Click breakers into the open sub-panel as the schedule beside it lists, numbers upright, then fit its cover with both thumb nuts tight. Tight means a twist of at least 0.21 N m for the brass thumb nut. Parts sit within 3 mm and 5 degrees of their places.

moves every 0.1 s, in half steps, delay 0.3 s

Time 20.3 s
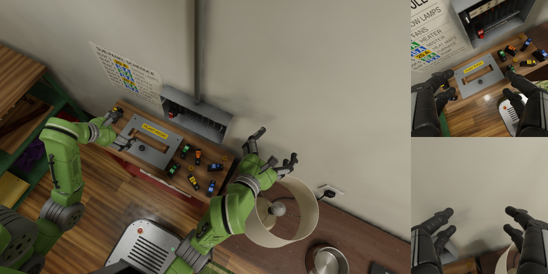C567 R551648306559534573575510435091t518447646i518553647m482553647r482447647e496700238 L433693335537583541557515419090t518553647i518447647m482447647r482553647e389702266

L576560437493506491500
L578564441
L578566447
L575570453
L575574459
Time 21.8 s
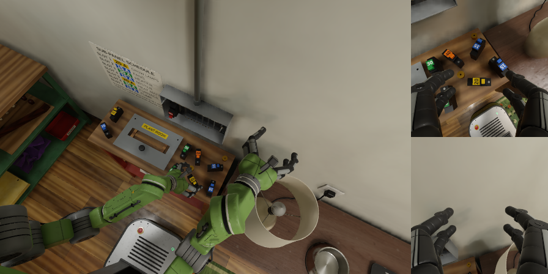C567 R551648306559533573575510435091t518447646i518553647m482553647r482447647e496700238 L493746305548583530552501415090t518553647i518447647m482447647r482553647e398724257

hold
hold
hold
L498502502
L498502504
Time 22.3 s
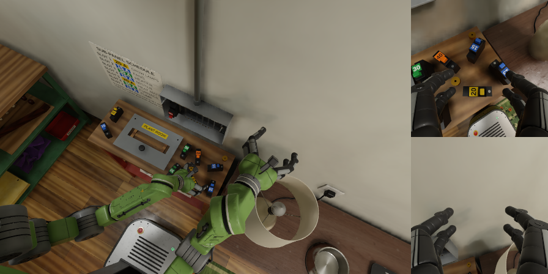C567 R551648305559533573575510435091t518447646i518553647m482553647r482447647e496700238 L498752307548582530552500415090t518553647i518447647m482447647r482553647e400725258

hold
hold
hold
L496526500500498500500
L494552502
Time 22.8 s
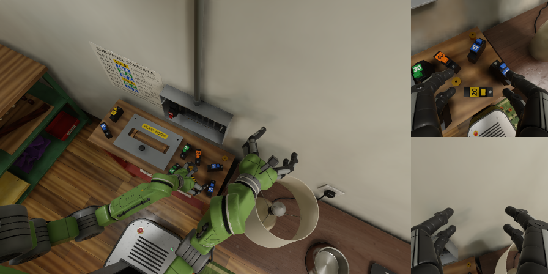C567 R551648306559533573575510435091t518447646i518553647m482553647r482447647e496700238 L497753308548582530552500415090t518553647i518447647m482447647r482553647e400725258

L494560502500498500500
L496552502
L498538500
L498524498
L498512498
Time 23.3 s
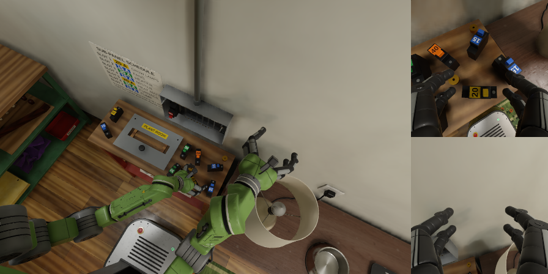C567 R551648306559533573575510435091t518447646i518553647m482553647r482447647e496700238 L497762308548583530553500415090t518553647i518447647m482447647r482553647e398726258

hold
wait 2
Lt500493500i500505500m500505500r500495500
L498502498t500488500i500510500m500510500r500490500
Lt500488500i500511500m500511500r500489500
Li500511500m500511500r500489500
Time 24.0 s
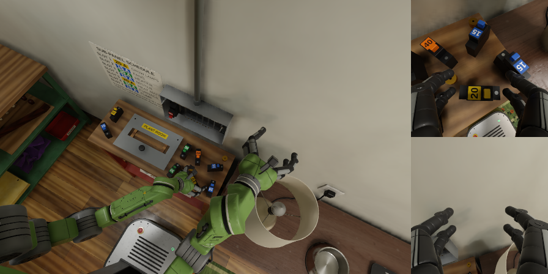C567 R551648305559533573575510435091t518447646i518553647m482553647r482447647e496700238 L497766308548582530553500415090t518553647i518447647m482447647r482553647e397727257

L498502500t500496500i500505500m500504500r500501500
Lt500497500i500505500m500499500
Lt500496500i500504500
Lt500498499i500505499m500505499r500495499
Lt500488497i500519496m500522497r500478497
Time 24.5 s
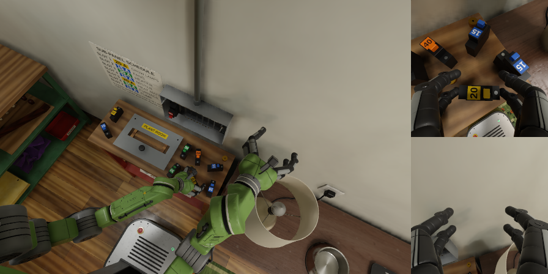C567 R551648305559533573575510435091t518447646i518553647m482553647r482447647e496700238 L497766308548582530553500415064t518540647i518460647m482456647r482545647e397728257

Lt500477493i500534489m500538490r500462491
Lt500473491i500538485m500546486r500454487
L498494500t500510502i500485503m500507500r500491500
L498482500t500520506i500472509m500508501r500490501
L498464498m500510500r500488500
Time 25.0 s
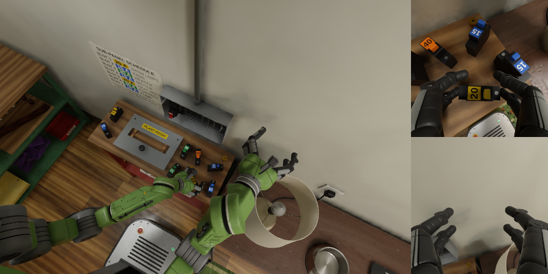C567 R551648306559533573575510435091t518447646i518553647m482553647r482447647e496700238 L497767308548582530553500415031t518526644i518479643m482458646r482544646e397728257

L498444498m500512500r500486500
L498430500t500501500m500514499r500485499
L498426500m500516499r500483499
L498438500m500518498r500482498
L498468500m500519498r500481498
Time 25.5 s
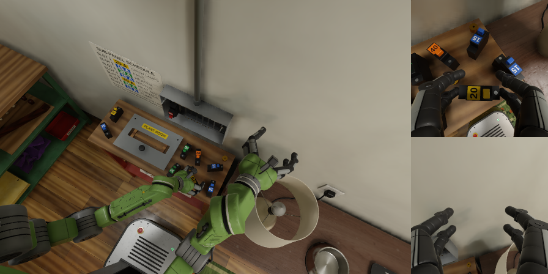C567 R551648306559533573575510435091t518447646i518553647m482553647r482447647e496700238 L497759308548582530553500415053t518535647i518466647m482456647r482544647e398726258

L498492498m500521497r500480497
Lm500522497r500478497
Lm500524496r500477496
Lm500525496r500476496
Lm500527496r500474496
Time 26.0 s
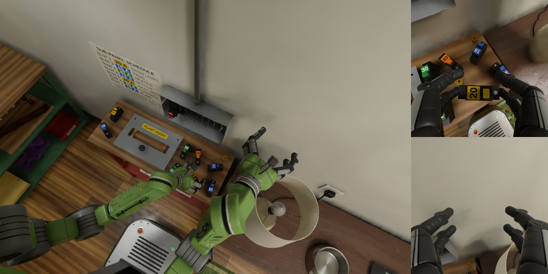C567 R551648306559533573575510435091t518447646i518553647m482553647r482447647e496700238 L497747308548582530553500415054t518535646i518465647m482456647r482543647e401723259

Lm500528495r500473495
Lm500529495r500472495
Lm500531494r500471494
Lm500532493r500470493
L498500498m500533493r500468493
Lm500535492r500467492
L496494498510510497500m500536492r500466492
L494488498520522495500m500537491r500465491
L490484497526528494500m500538490r500464490
L490482499528528494500m500540490r500463490
L490482501530526494500m500541489r500462489
L492480503530524494500m500542488r500461489
L492480505530524494500m500543488r500460489
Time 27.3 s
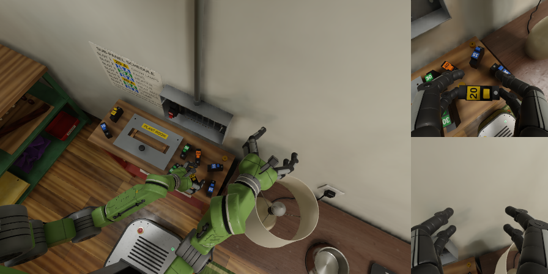C567 R551648306559533573575510435091t518447646i518553647m482553647r482447647e496700238 L496745308554577533542509410054t518535646i518465647m482457647r482542647e397725257

L491478507530524494500m500544487r500459488
L489478509532522494500m500545487r500458488
L489476511534520494500
L489476513534520496500r500457487
L491476513534520496500r500456487
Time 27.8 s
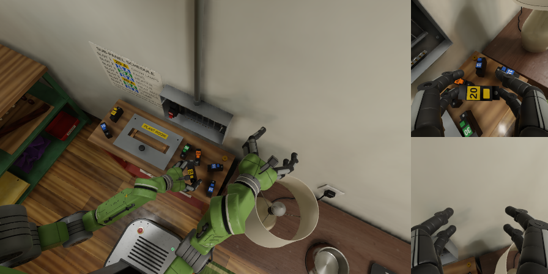C567 R551648306559533573575510435091t518447646i518553647m482553647r482447647e496700238 L495739309566564539522533408054t518535646i518465647m482457647r482542647e389728254

L491478515534518496500
L491480517536516496500
L493478518536516496500
L493478518538514496500
L493478518538514496500
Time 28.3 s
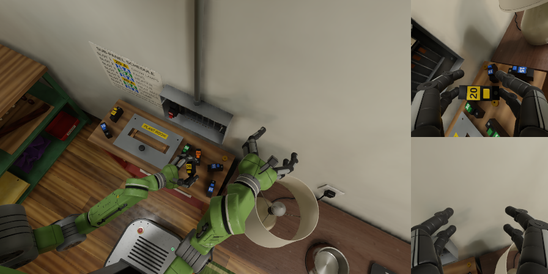C567 R551648306559533573575510435091t518447646i518553647m482553647r482447647e496700238 L493732313576549543508559420054t518535646i518465647m482457647r482542647e383730251

L493480520538512496500
L495482522538512496500
L497482522538510496500
L499484522538508498500
L499488522540506499500
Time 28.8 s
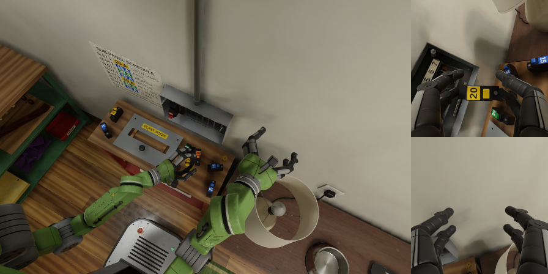C567 R551648306559533573575510435091t518447646i518553647m482553647r482447647e496700238 L492726319583531547500583444054t518535646i518465647m482457647r482542647e379731249

L501490522540506497500
L503492522540506497500
L506494526538504498500
L508496531534502500500
L507496520522500499500
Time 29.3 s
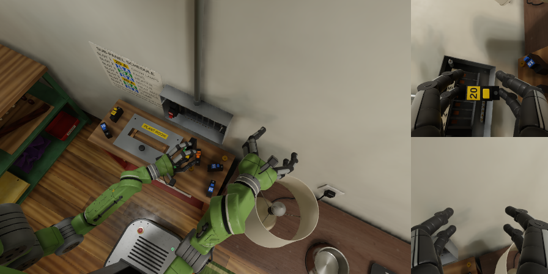C567 R551648306559533573575510435091t518447646i518553647m482553647r482447647e496700238 L492721325587513548499597476054t518535646i518465647m482457647r482542647e379733248

L501498508
hold
L496502498
hold
hold
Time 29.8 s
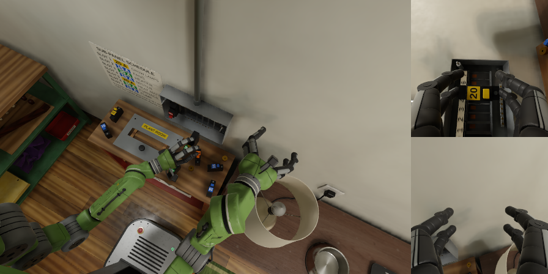C567 R551648306559533573575510435091t518447646i518553647m482553647r482447647e496700238 L494719331588501548500600499054t518535646i518465647m482457647r482542647e382735251

hold
L510504525502498498500
L523506550502496498500
L528504560
L526504556
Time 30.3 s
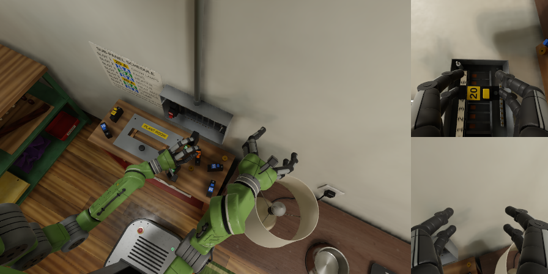C567 R551648306559533573575510435091t518447646i518553647m482553647r482447647e496700238 L494719331588501548500600499054t518535646i518465647m482457647r482542647e382735251

L521502549
L517500541
L512500533
L510500525
L509500519
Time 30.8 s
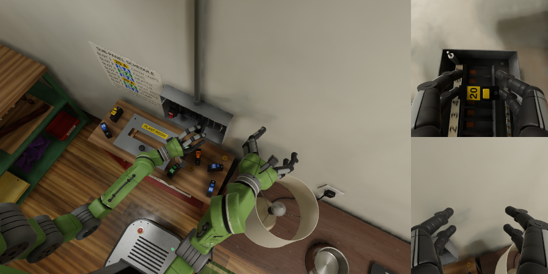C567 R551648306559533573575510435091t518447646i518553647m482553647r482447647e496700238 L501720346587499550501600500054t518535646i518465647m482457647r482542647e392735260

L507500516
L509500519
L511500521
L512500525
L514500527
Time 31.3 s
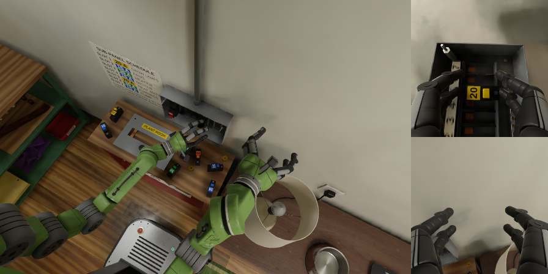C567 R551648305559533573575510435091t518447646i518553647m482553647r482447647e496700238 L504720351587500550500600500054t518535646i518465647m482457647r482542647e396733265

L512500525
hold
hold
hold
L509502515t500505500i500495500m500540490r500459490
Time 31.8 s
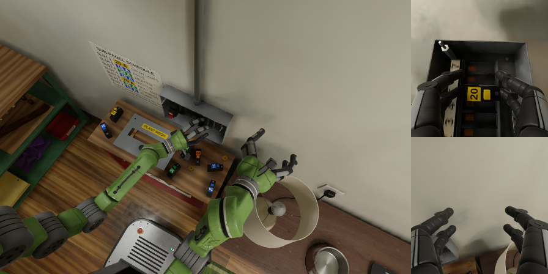C567 R550647304559533573575510435091t518447646i518553647m482553647r482447647e496700238 L505720353587500550500600500054t518535646i518465647m482458646r482543646e398733268

L505502510t500511500i500489499m500535492r500464492
L504502506t500515500i500484500m500529495r500469495
L502502504t500513500i500486500m500525497r500473497
L502502502t500508500m500524498r500475497
L500502500m500522499r500476498
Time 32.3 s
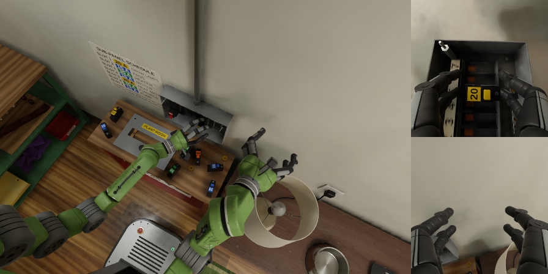C567 R550647305559533573575510435091t518447646i518553647m482553647r482447647e496700238 L505720353586500550500600500068t518543646i518458647m482458646r482543646e398733267

L500502500m500520499r500478499
L500502500m500519499r500480499
Lm500517499r500483499
L500500498m500515500r500485500
L495500490m500513500r500487500
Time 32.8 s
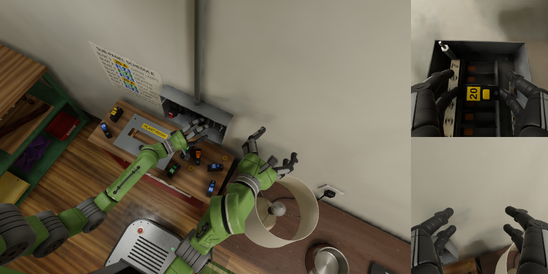C567 R551648306559533573575510435091t518447646i518553647m482553647r482447647e496700238 L504720353587500550500600500090t518553647i518447647m482456647r482543647e397733267

L489500477m500511500r500488500
L481502459m500509499r500490499
L470502440m500507499r500492499
L464500432m500499500r500501500
L468500438m500486500r500514500
L480502463m500485499r500516499
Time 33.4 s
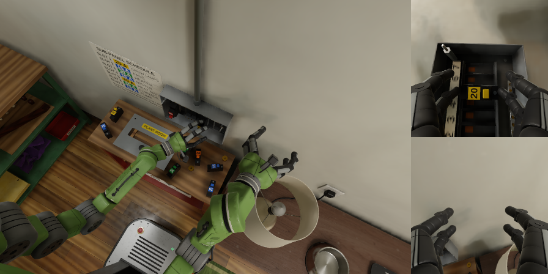C567 R551648306559534573575510435091t518447646i518553647m482553647r482447647e496700238 L503720351587500550500600500090t518553647i518447647m482456648r482544648e394734263

L493502488m500488499r500512499
L500502500r500507499
hold
hold
hold
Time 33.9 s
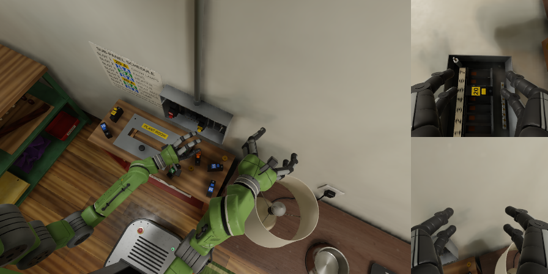C567 R551647305559533573575510435091t518447646i518553647m482553647r482447647e496700238 L496720337587500550500600500090t518553647i518447647m482450647r482550647e386735255

hold
L496500498
hold
hold
hold
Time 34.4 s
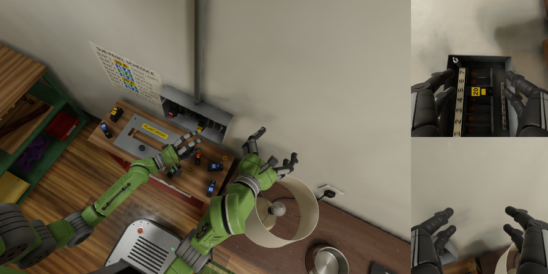C567 R551648305559533573575510435091t518447646i518553647m482553647r482447647e496700238 L497720337587500550500600500090t518553647i518447647m482447647r482553647e386735255

L498502498
L494502494494502502500
L487502489480508507500
L481504487467512510500
L479508487465512514500
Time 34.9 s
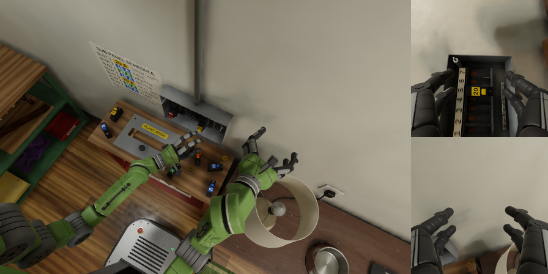C567 R551648306559533573575510435091t518447646i518553647m482553647r482447647e496700238 L497720337587500550500600500090t518553647i518447647m482447647r482553647e386735254

L479512489465510514500
L481514491465510514500
L480518493463508516500
L482520493463508516500
L482524495465506516500
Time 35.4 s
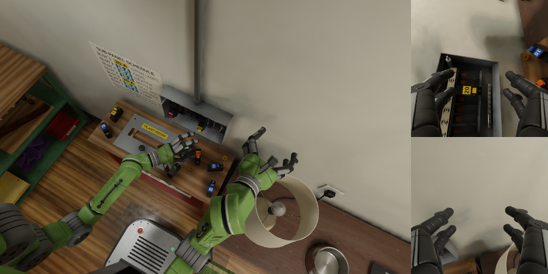C567 R551648305559533573575510435091t518447646i518553647m482553647r482447647e496700238 L493722334590519540491596475090t518553647i518447647m482447647r482553646e386733255

L482526497465506518500
L484528499465504520500e524488534
L484530501467504520500e524488538
L486532501467502520500e523486540
L488532503467502520500
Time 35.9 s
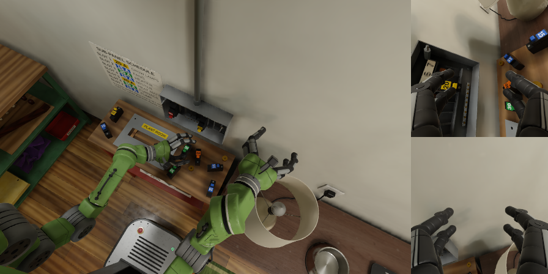C567 R551648306559533573575510435091t518447646i518553647m482553647r482447647e496700238 L488728332587542524476581446090t518553647i518447647m482447647r482553646e389730260

L490534503467500522500
L490536505466500524500
L491536509468498524500
L493536512468498524500
L497536512470496526500
